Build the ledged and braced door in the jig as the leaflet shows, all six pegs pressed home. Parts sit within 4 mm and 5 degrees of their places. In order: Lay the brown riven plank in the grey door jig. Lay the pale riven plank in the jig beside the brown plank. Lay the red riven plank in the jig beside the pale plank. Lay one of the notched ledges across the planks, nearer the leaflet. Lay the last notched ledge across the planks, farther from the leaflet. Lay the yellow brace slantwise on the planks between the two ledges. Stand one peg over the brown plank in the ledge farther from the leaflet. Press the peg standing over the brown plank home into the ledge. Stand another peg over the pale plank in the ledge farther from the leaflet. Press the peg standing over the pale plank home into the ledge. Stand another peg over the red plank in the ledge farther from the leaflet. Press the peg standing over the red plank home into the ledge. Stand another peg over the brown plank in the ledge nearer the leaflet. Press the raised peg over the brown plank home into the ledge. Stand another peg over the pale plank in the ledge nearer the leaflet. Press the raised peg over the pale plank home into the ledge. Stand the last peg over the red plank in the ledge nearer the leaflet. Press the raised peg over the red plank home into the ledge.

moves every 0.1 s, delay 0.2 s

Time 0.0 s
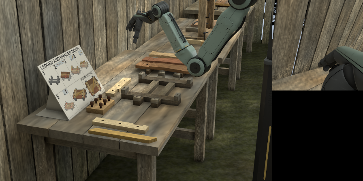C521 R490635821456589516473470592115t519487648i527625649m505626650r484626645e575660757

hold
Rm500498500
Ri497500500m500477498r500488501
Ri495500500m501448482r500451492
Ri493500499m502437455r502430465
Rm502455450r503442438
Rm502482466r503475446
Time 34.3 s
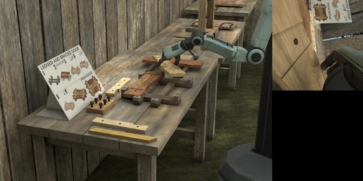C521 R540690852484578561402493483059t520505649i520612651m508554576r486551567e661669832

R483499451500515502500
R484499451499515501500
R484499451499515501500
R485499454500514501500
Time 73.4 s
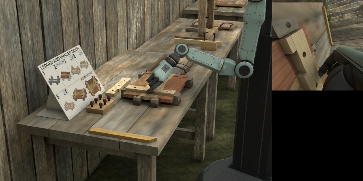C521 R515700780440577522467502406031t520522649i519591650m508554576r487552568e638673784

Rt499495500i500505500m500500507r500499506
Rt500498500m500500507r500499506
Rm500500506r500498505
Rm500500505r500498505
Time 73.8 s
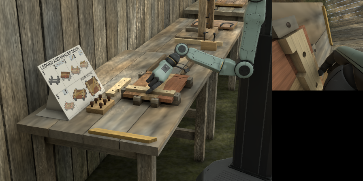C521 R515700780440577522467501406041t519515649i519597650m508553584r487550575e638673784

hold
hold
hold
R500492500
R499484501500501499500
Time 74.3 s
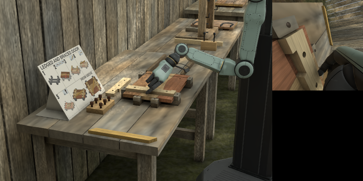C521 R515700780440577522467501406042t520515649i519597650m508553589r487548580e638673784

R494481505498505496500
R489482509497510493500
R486487512496512491500
R484493513495513490500
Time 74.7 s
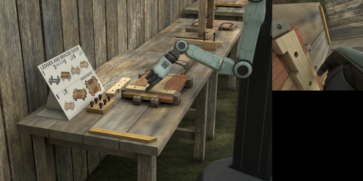C521 R514694782445580524462501407042t520515649i519597650m508553589r487548580e632672785

R484496514494514490500
R485497515493514491500
R485498515493514491500
R484499515493514491500
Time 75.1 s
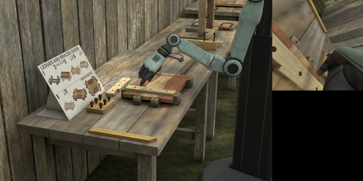C521 R508691788463589526444501417042t520515649i519597650m508553589r487548580e619670787

R484499515493513492500
R484499515492513493500
R485500516492514493500
R485500516491514493500
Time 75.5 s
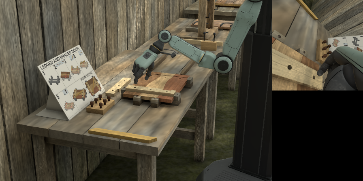C521 R501691794481596521428501430042t520515649i519597650m508553589r487548580e608666791

R485500516491514494500
R486500516491514495500
R486500516490513495500
R486500517490513496500
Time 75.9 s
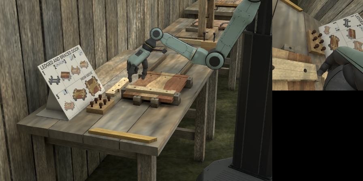C521 R494692802496600509413501450042t520515649i519597650m508553589r487548580e599662795

R486500517490514497500
R486500517490514497500
R487501517490514497500
R487501517490514498500
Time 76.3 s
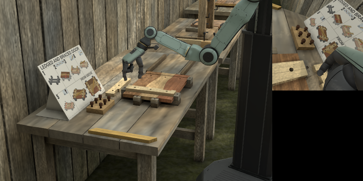C521 R488692808503600492405501469042t520515649i519597650m508553589r487548580e593657800

R487501517489514499500
R487501516489513499500
R488501517489513500500
R488501517489514500500
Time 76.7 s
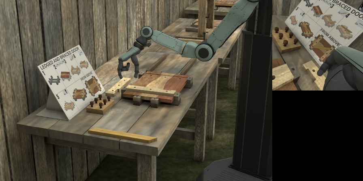C521 R483693814504597477401501488042t520515649i519597650m508553589r487548580e588653806

R489502517489514501500
R489504516489514502500
R489507516489514502500
R489510516490514502500
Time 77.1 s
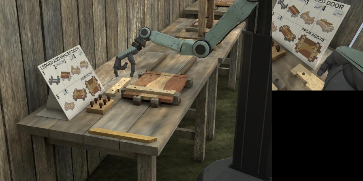C521 R477693821497592460400500509042t520515649i519597650m508553589r487548580e587651810

R490516515491513503500
R492521512492511503500
R495522507495507502500
R498519503498504502500
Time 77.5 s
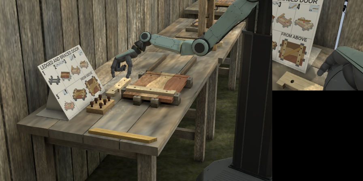C521 R472699827485584447404501528042t520515649i519597650m508553589r487548580e587650813

R500511501
hold
hold
hold
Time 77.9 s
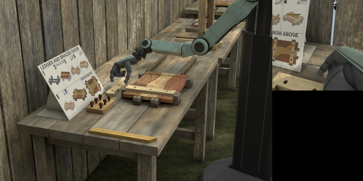C521 R471705829481581445406500533042t520515649i519597650m508553589r487548580e587650814

R500505500
R500510499
R500510499
R500509500
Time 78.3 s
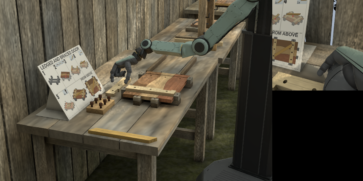C521 R471707829481582446406500533042t520515649i519597650m508553589r487548580e587649814

R500508500
R500507500t500502500i501498500
R499504500t500505500i501495500
R500502500t500509500i500492500
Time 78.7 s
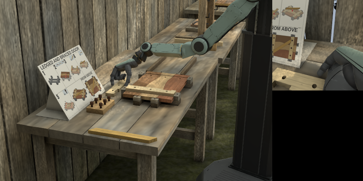C521 R471711829481582445406500533041t520515649i519597650m508553589r487548580e586649814

Rt500510500i500490500
Rt500511500i500489500
R500500500t500501499i500497499
Rt501510498i502488498m500500498r500501497
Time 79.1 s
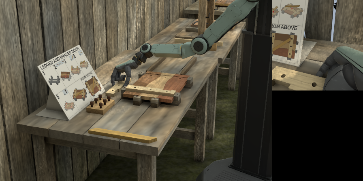C521 R471712829480582446406500533028t520524649i519589651m508553589r487548580e586649814

Rt501520495i503479495m500500496r500500496
Rt502524494i504476494
R500498500t502526494i503475494m500500496r500500497
R500493500m500500496r500500497
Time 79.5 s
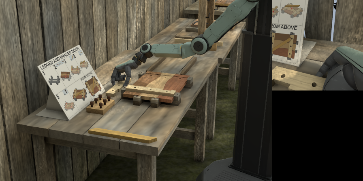C521 R471712829481582446406500533027t520524648i520587650m508553585r487548576e586648814

R501487500m500500496r500500497
R502480500500501500500m500500496r500501497
R504474501500502499500m500500496r500501497
R509471502500505499500
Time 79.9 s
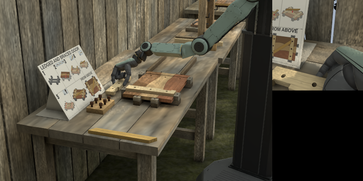C521 R471706829480582446406500534027t520524648i519587650m508553581r487549572e587650813

R514470503499509500500m500501497r500501497
R520475502499511500500
R524480503499514499500
R527486504499516499500m500500499r500502499
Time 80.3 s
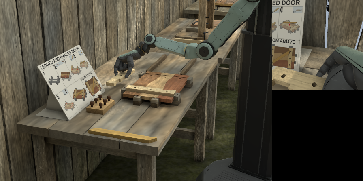C521 R477694830474582449411500546027t520524648i519587650m508554577r487550569e596657809

R528491504499517499500
R529496504499518498500
R528499504499518499500
R528500504499517499500
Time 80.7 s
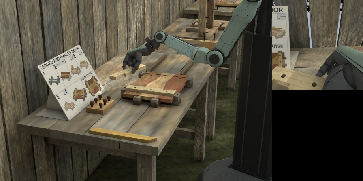C521 R489690832463582456426503568027t520524648i519587650m508554576r487552568e609665801

R529501503499517499500
R528501503499518499500
R528501503499518499500
R528500503499518499500
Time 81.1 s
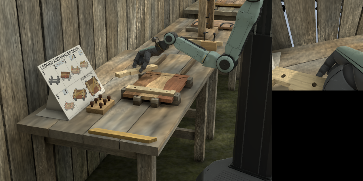C521 R501690835452581467448504585027t520524648i519587650m508554576r487552568e621670794

R528500503498518499500
R528501504498518499500
R527501504499517499500
R527501503499517499500
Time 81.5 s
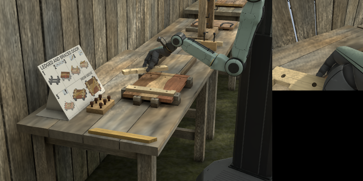C521 R515689838445581481477507597027t520524648i519587650m508554576r487552568e631672789

R527501503499518499500
R527501503499518499500
R527502503499518499500
R526503503499517500500
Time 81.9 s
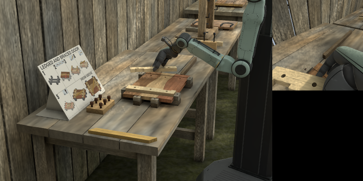C521 R525689840442581494501508600027t520524648i519587650m508554576r487552568e638673785

R524504503499516500500
R521505502499514499500
R517507502499512499500
R512508502499509500500
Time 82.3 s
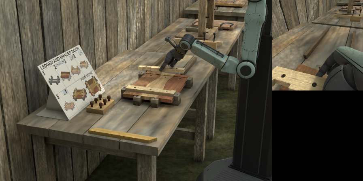C521 R536691842442581507525510596027t520524648i519587650m508554576r487552568e643673784

R507511501
R503510500500502499500
hold
R500501499
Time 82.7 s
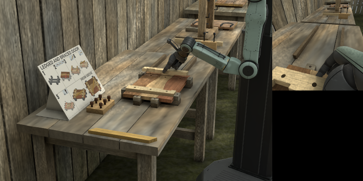C521 R540695843443581511534511594027t520524648i519587650m508554576r487552568e644673783

hold
hold
R500503500
R500506499501499500500
R500507499
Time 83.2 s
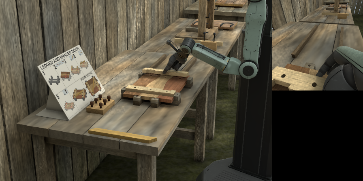C521 R540695842443581512534511593027t520524648i519587650m508554576r487552568e644673783

R500507500
R500506500
R500505500
R500503500
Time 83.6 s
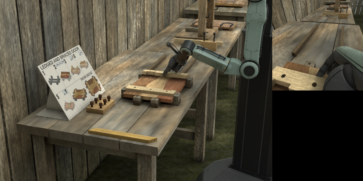C521 R540699842443581512533510594027t520524648i519587650m508554576r487552568e646673783

R501502501
R501501502
R501501503
R501500503
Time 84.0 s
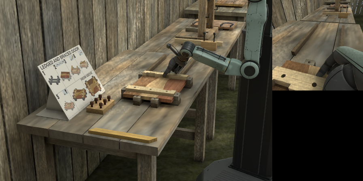C521 R540700842443581512533510594027t520524648i519587650m508554576r487552568e646673782

R501501503
R501501501502500499500
R500502499505500498500
R499502498506500498500
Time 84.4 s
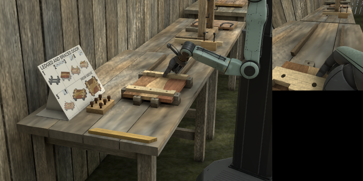C521 R540700844443581512533509594027t520524648i519586650m508554576r487552568e646673782

R499502498506500498500t501519496i503481496
Rt500506499i501493499
R500501499501500500500t500499500i500501500
hold
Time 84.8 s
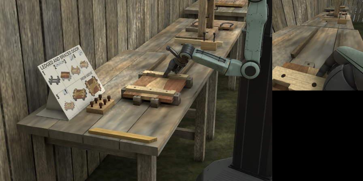C521 R540701843446582520533500594028t520524648i520587650m508554576r487552568e647673783

Rt500499500
Ri500500499
Rt499497500i500502500
Rt499493500i500507500m500499504r500498503
Rt498490500i500509500m500499507r500497507
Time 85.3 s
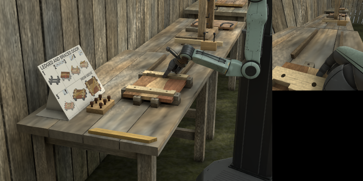C521 R540701843445581520533500594031t521522648i519590650m508554576r487552568e647673782

Rt498490500i500509500m500500507r500497508
Rt498492500i500503500m500500507r500499507
Ri500499500m499500506r500499505
Rm499499505
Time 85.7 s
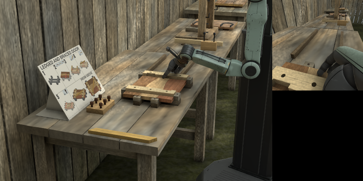C521 R540701843445581520533500594045t520512648i519599650m508553584r487549576e647673782

Rt498499500r500500502
R499500500t498500500m500500502
Rt498501500
hold
Rt499502500
